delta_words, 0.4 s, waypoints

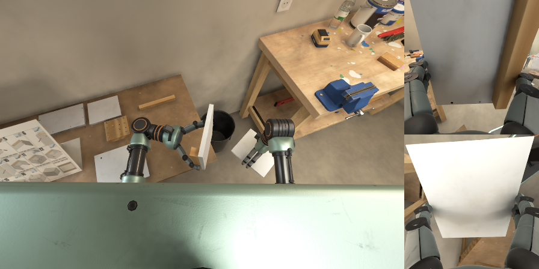R 244 712 250, 0 100 3, -68 2 -74, 126, tips 0 -81 142, 12 81 142, -12 81 143. L 8 543 215, 96 -5 -28, -27 11 -96, 126, tips 0 82 140, 12 -81 142, -12 -81 142. Base. Camera 830, 0 91 42, 100 0 0

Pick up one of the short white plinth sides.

R up 1 near 1t500544509i500471508m500470509 L right 1 up 1 near 1t500453510i500542509m500542509 B499499472
